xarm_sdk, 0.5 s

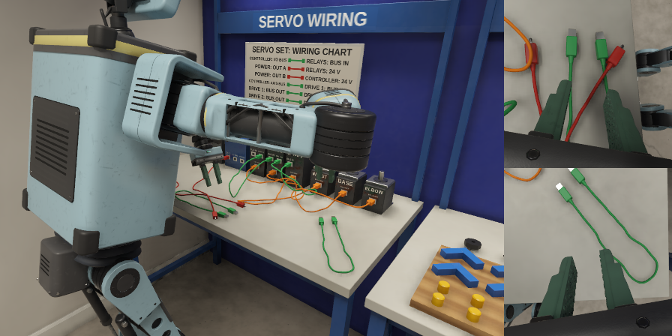R 397 -401 221, 31 5 -95, 14 -99 -1, 25. L 357 14 100, -13 -50 -86, -97 26 0, 34. Base. Camera -427 -811 566, 72 60 -34, 64 -77 2
right.set_servo_cartesian([397.0, -401.0, 220.8, -179.6, -18.3, 7.8])
right.set_gripper_position(191)
left.set_servo_cartesian([357.1, 14.2, 99.8, -179.7, -30.8, -104.9])
left.set_gripper_position(261)
base.move(0.0, 0.0, 0.0)

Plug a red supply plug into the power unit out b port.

left.set_servo_cartesian([312.5, -29.2, 51.1, -180.0, -29.9, -120.6])
